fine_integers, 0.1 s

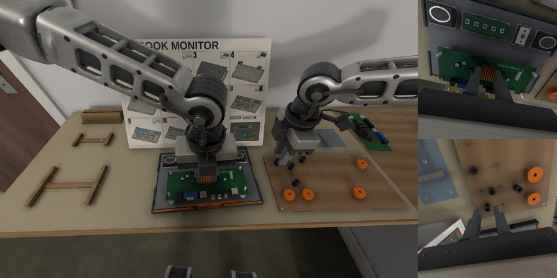R 403 -170 898, 0 0 -100, -99 -10 0, 26. L 320 24 908, 0 0 -100, 15 -99 0, 25. Base. Head 4 47. Camera 119 5 1255, 68 4 -73, 7 -100 0
40280,-17025,89824,-23320,20992,-2,2624,32019,2442,90844,-31308,-2331,-45,2513,0,0,0,659,8214

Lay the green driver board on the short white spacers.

40279,-17030,89824,-23320,20991,0,2624,32018,2441,89644,-31307,-2340,-61,1719,-1,2,4,656,8214
